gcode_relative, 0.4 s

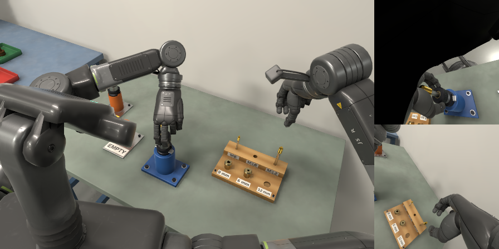R 430 -386 273, 0 1 -100, 100 9 0, 32, tips 15 23 124, 24 70 125, 6 70 126, -10 40 66, -22 39 59. L 429 -78 158, -1 -1 -100, 100 6 -1, 36, tips 15 -20 124, 24 -72 125, 6 -71 125, -10 -42 57, -22 -41 52. Camera -98 -203 710, 72 8 -69, 13 -99 2

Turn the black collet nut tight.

T1 G91 G1 X-0.3 Y0.3 Z0.2 A0.0 B0.0 C0.0 S31.9
T2 G91 G1 X0.2 Y-0.2 Z0.2 A0.0 B0.1 C20.8 S44.5
T2 M100 (thumb) -0.2 6.3 0.3
T2 M100 (index) 0.1 -4.8 0.1
T2 M100 (middle) -0.1 -5.7 0.1
T2 M100 (ring) 0.6 0.7 1.8
T2 M100 (little) -0.4 1.0 2.1
